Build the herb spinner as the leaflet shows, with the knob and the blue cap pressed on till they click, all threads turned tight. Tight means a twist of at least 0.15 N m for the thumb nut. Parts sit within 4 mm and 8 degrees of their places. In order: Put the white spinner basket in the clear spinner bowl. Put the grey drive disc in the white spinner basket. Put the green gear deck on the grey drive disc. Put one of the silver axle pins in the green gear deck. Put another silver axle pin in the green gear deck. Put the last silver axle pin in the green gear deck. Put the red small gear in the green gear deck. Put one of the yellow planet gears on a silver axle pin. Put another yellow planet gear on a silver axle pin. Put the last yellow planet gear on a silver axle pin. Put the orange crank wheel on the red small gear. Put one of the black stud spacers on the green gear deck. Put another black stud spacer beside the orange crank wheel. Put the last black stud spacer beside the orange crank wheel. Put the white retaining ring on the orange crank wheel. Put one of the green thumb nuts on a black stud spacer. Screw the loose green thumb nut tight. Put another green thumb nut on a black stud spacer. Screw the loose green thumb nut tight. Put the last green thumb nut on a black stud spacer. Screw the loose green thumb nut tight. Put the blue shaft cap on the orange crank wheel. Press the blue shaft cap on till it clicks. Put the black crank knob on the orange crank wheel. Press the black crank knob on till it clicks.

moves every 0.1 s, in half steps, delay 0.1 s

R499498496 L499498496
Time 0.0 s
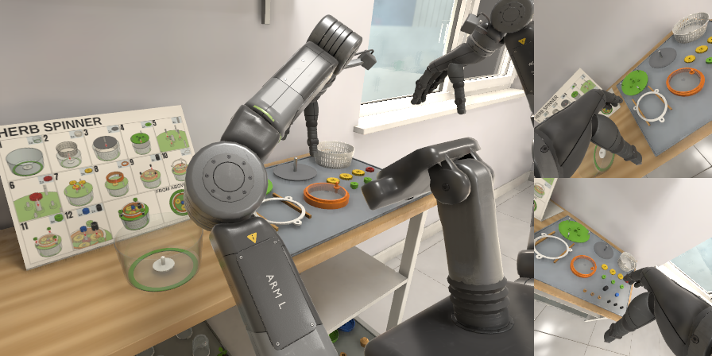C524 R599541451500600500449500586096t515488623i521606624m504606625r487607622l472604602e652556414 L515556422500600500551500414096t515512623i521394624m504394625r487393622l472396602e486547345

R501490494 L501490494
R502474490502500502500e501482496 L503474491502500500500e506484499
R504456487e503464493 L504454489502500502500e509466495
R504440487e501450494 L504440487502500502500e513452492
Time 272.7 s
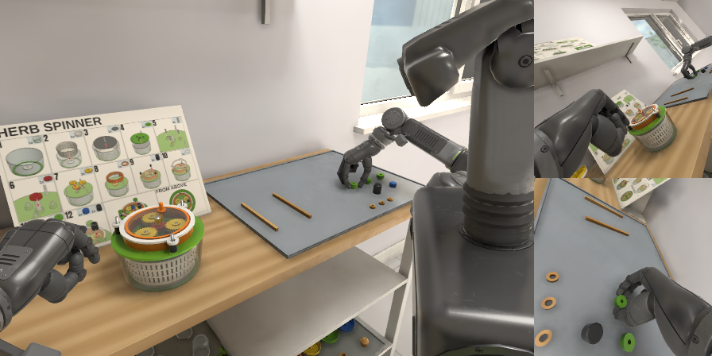C524 R569612494500600500400500498020t515528624i524563626m507564625r490540566l479539559e637584438 L440575349512565575489576436000t521456580i518452624m506456574r490460566l478461560e471558236

Rm500498500 L493506546
R500490498t501508498i499496499m499499499r500500499 L493506546
R500476498t501515496i499492498m499497498r500500497l500500497 L493508546
R497462494t500510498i499495499m500498499l501500497 L494512541
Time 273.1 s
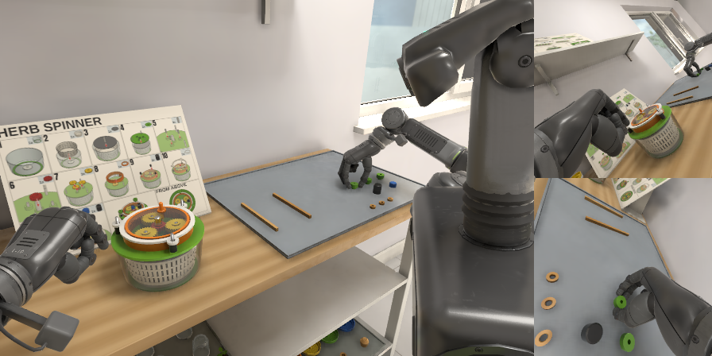C524 R569612494500600500400500498020t515528624i524563625m507562625r490540566l479539559e637584438 L439576357512565575489576436000t521456580i518452624m506456574r490460566l478461560e468559241

R491454491500498500500t500509498i499494499m500496499r500500497 L496514537
R481454483500494500500t501511497i499493498m500495498r500500497l501501498e486498516 L497518533
R470462474500492500500l500500498 L499522531
R450468463500488500500r499500497l500500498 L501528530
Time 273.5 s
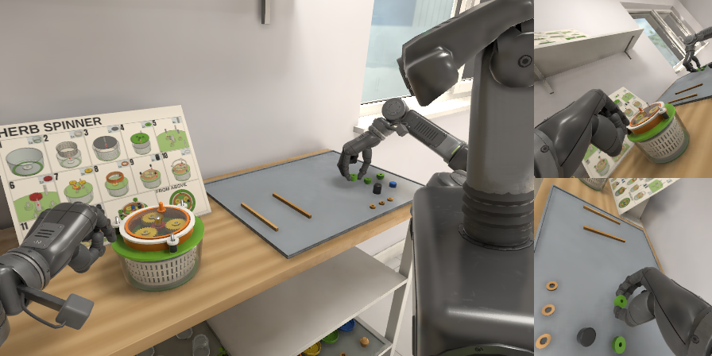C524 R566603492500600500400500496017t515530624i524562626m506562625r491540562l479540555e634583441 L438580367512564575490576436000t521456580i518452624m506456574r490460566l478461560e464561250

R429472446500482500500t501512497r499500497l500500498 L502536528
R415474434500478500500l500501498 L504536526
R408474429500476500500i498493498r500501497l500501498 L504536524
R408474429500476500500t502513497m500495498l500501498 L505530519
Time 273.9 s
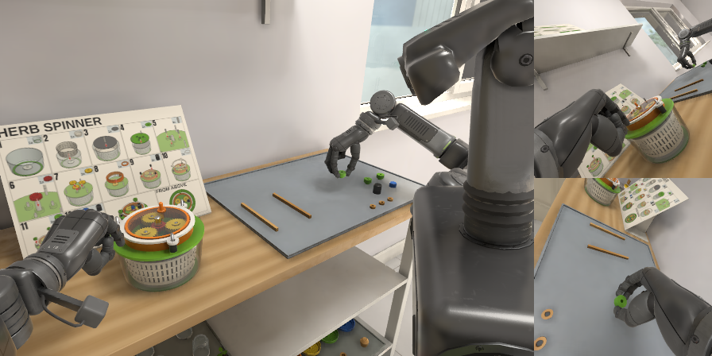C524 R554598483500600500401500485017t515530624i524562625m506562625r490540559l479540553e631581445 L438586372512564576490576436000t521456580i518452624m506456574r490460566l478461560e463565253

R408474431500476500500 L504520514
R410476431500476500500i499492498r500501499l500501499 L503510506
R410476431500478502500
R410474429498478502500 L502500498
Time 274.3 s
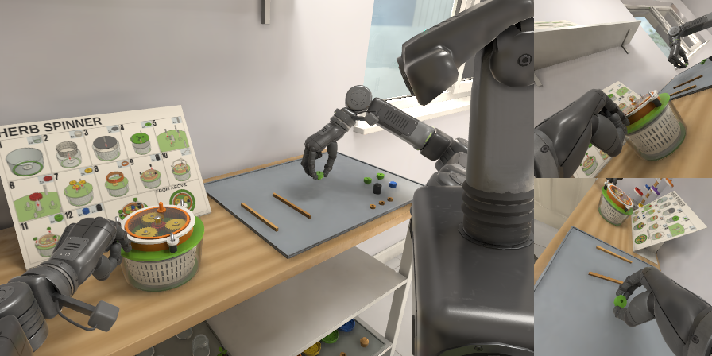C524 R535594470501600500405501469017t515530624i524562626m506562625r490541557l478541551e621576452 L439591376512564576490577436000t521456580i518452624m506456574r490460566l478461560e462568256

R410474429498476502500t501513496r500502499
R408474431500476500500
R408476431500476500500
R408474429500478500500t502514496i498491497m500494498
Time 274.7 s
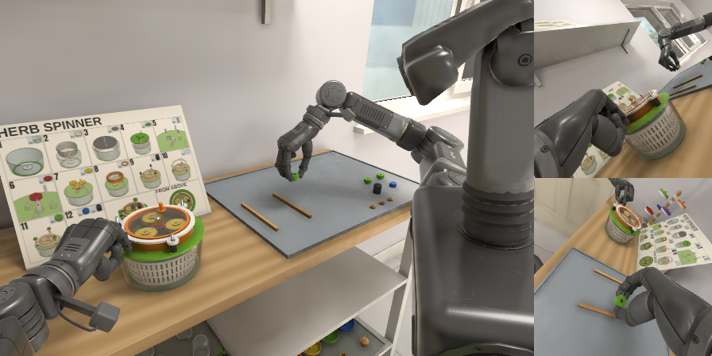C524 R516589456500600500411500454017t515530624i524562626m506562625r490543556l478542551e606570459 L439591376512564576490576436000t521456580i518452624m506456574r490460566l478461560e462568256

R410474431500478502500
R410474429500476502500e401464511
R410476431500476502500e399462504
R410474431500478502500e394464496
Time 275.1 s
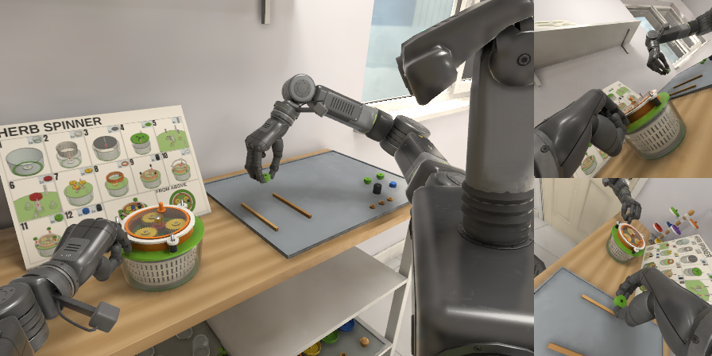C524 R495584441500600500422500438017t515530624i524562626m507561625r490543556l478542551e581562463 L438591376512564576490576436000t521456580i518452624m506456574r490460566l478461560e462568256

R410478431500478500500t502516495i499490496m499493497e393470490
R408478431500478500500e390470481
R410480431500476502500e390474473 Le498494502
R408482429500476502500i498491497e387474463
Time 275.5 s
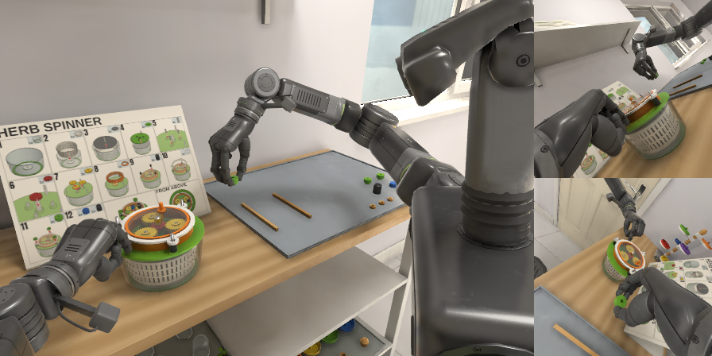C524 R479581429501600500431500428016t515530624i524561625m506561625r490543556l478542551e565557461 L438592376512564575490576436000t521456580i518452624m506456574r490460566l478461560e462568256

R410486429500476502500
R410490429500478500500
R408494429500478500500
R406496428500476502500
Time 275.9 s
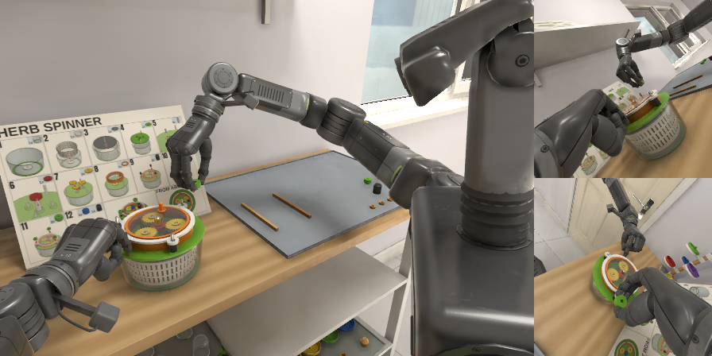C524 R460578416501600500444500417016t515530624i524561625m506561625r490543556l478542551e542553453 L439591375512564576490577436000t521456580i518452624m506456574r490460566l478461560e462567256

R408496429500476502500
R415496432500478502500e402490402
R422498439500480502500e410488393
R429498448500484502500
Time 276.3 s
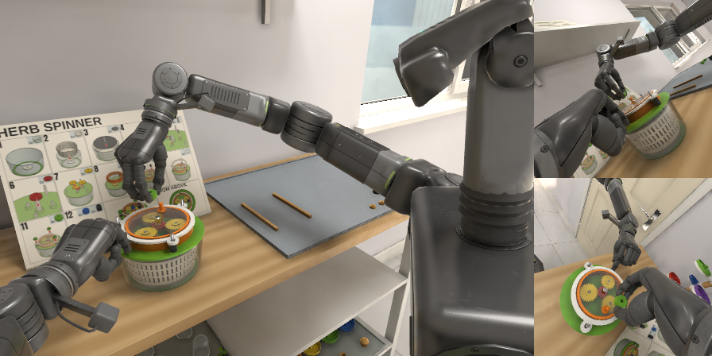C524 R441578402501600500458500409016t515530624i524561625m506561625r490543556l478542551e520551436 L438592375512564576490577436000t521456580i518452624m506456574r490460566l478461560e462567256

R447502460500488502500
R470506474500492502500 L502498500
R489506492
R498506498
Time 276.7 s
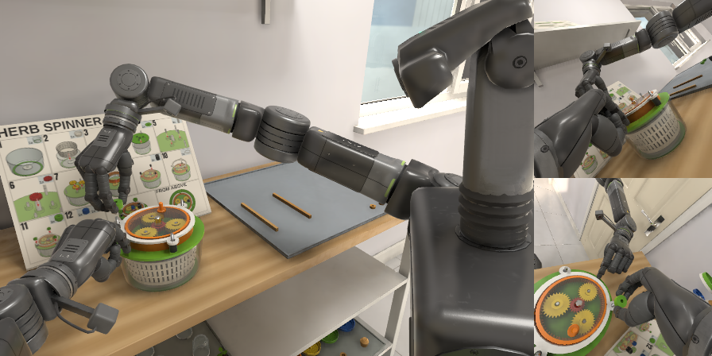C524 R428579393500600500468500405016t515530624i524561625m506561625r490543556l478542551e507551415 L438591375512564576490577437000t521456580i518452624m506456574r490460566l478461560e462567256

hold
hold
hold
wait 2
R506498501 L504498501
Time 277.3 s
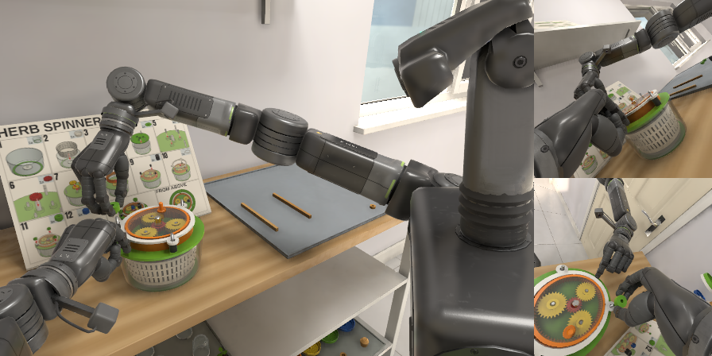C524 R428580393500600500467500405016t515530624i524561625m506561625r490543556l478542551e507551415 L438591375512564576490577437000t521456580i518452624m506456574r490460566l478461560e462567256

R509500503 L505498503
R509500503
hold
hold
